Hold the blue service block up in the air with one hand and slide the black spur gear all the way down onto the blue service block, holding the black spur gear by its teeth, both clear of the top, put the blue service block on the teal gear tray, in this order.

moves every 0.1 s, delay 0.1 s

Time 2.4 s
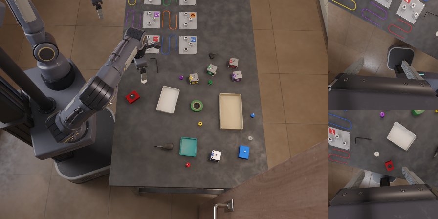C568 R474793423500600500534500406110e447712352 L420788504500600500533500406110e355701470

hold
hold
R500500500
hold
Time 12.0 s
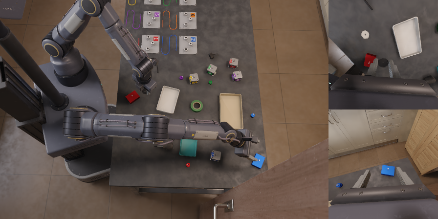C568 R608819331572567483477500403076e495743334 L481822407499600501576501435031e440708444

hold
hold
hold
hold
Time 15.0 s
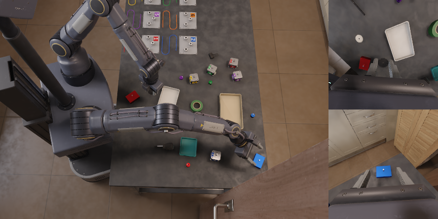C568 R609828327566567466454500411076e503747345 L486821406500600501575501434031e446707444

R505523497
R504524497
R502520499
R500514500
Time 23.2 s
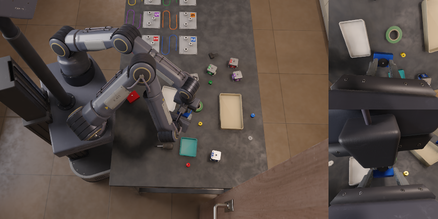C568 R526824380534567566589500455059e482722381 L527821382500600500589500455031e464735422

L498507501
L499506500500500500510
L499504500
hold
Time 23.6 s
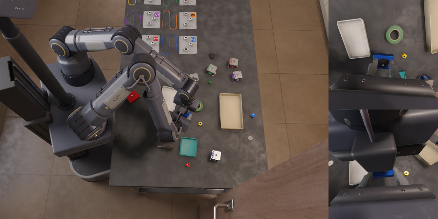C568 R525825380534567566589500455059e482722381 L527824382500600500589500455031e465736422

L498500501
R499498500 L498498501
R499498493501498500500e506505497 L499491502
R500499484501496500500 L500483503
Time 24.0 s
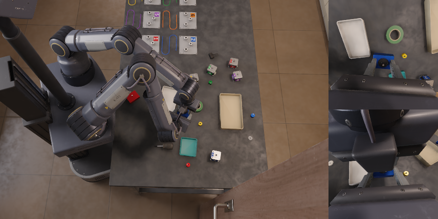C568 R525824380534567566589500455059e482722382 L526824382500600500589500455039e465737422

R502502470499494500500 L502473511
R502502463499491500500 L503468517
R502501458500489500500e522517471 L504473524
R502501455500488500500e522520469 L504482528
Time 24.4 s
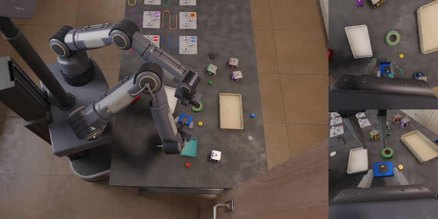C568 R526825367526567570594500465059e488726374 L528813387500600500589500455041e463732425

R502501455500488500500e520520468 L503490525
R502501456500489499500e518519467 L502493517
R502503460500490499500 L500496509
R501504467500492500500
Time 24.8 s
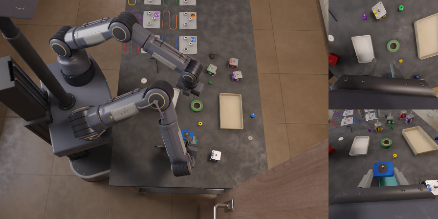C568 R528826348514567573598500482059e496734361 L530809396500600500589500455041e462728431

R500506478500495500500
R500506487
R499504495
hold
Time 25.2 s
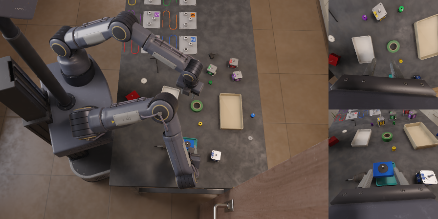C568 R529829339509567574599500488059e500740352 L530809396500600500589500455041e462728431

hold
hold
hold
R502506502
R505514504
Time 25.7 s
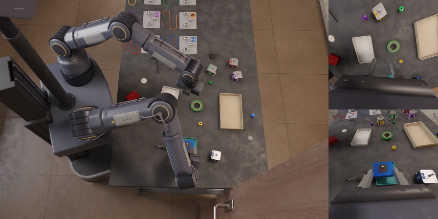C568 R529829339509567574599500488059e500740352 L529809396500600500589500455041e462728431

R506519504
R504519503
R501516501
R499512501500500499510e504513500
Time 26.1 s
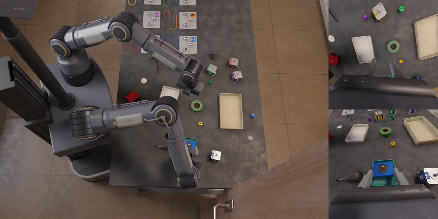C568 R531838340509567574599500488059e502746351 L530809396500600500589500455041e462728431

R499506501500500499508
hold
hold
R499498500
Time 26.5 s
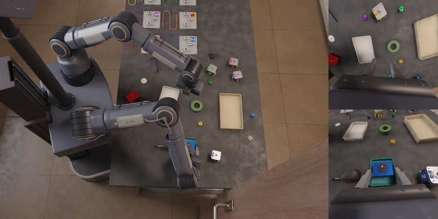C568 R531840341509566574599499488067e503749351 L529809396500600500589500455041e462728431

R498491500
R498482499
R498473495
R498468488
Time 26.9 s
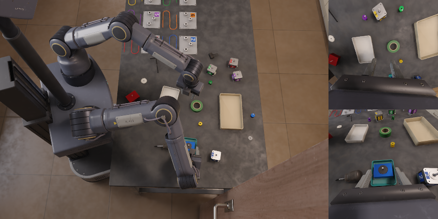C568 R531835340509567574599499488067e503746352 L530809396500600500589500455041e462728431

R497469480
R496474478
R496481481
R497487487
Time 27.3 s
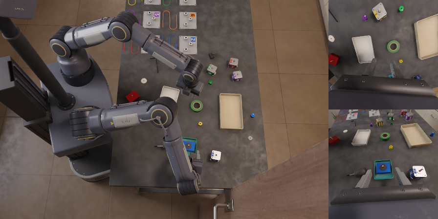C568 R530823332509567574599499488067e500739348 L529809396500600500589500455041e462728431

R498493494
hold
hold
hold
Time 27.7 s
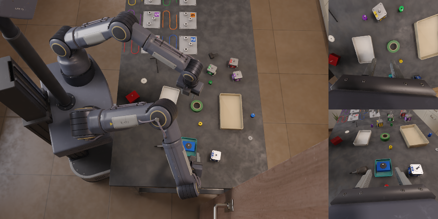C568 R530821329509567574599499488067e499738345 L530809396500600500589500455041e462728431

hold
hold
hold
hold
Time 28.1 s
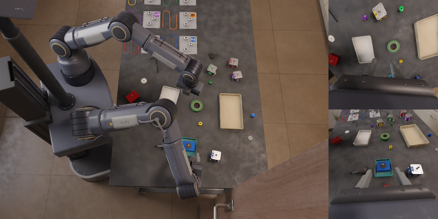C568 R530821329509567574599499488067e499738345 L530809396500600500589500455041e462728431

hold
hold
hold
hold
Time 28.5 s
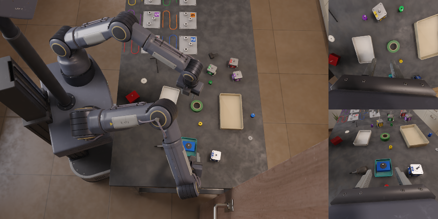C568 R530821329509567574599499488067e499738345 L530809396500600500589500455041e462728431

done
